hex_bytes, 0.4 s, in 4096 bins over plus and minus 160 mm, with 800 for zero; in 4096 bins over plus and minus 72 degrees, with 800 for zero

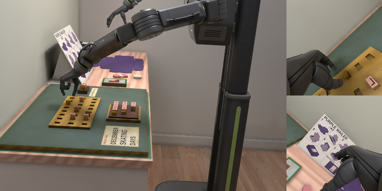R -126 243 2007, 0 100 0, -100 0 0, 81, tips 13 -10 103, 18 89 104, 3 90 105, -11 90 102, -24 88 86. L -283 463 1447, 0 100 0, 100 0 0, 16, tips 13 -20 105, 12 -59 106, 6 -37 62, -8 -34 55, -18 -33 50. Base. Camera 1343, 2 30 95, 100 -6 0

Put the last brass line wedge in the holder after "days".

8008008008008008000008008008008008008008008008008008008008008008008027FB803800800800CDD800800800800800800800800800800800800800800800800800800
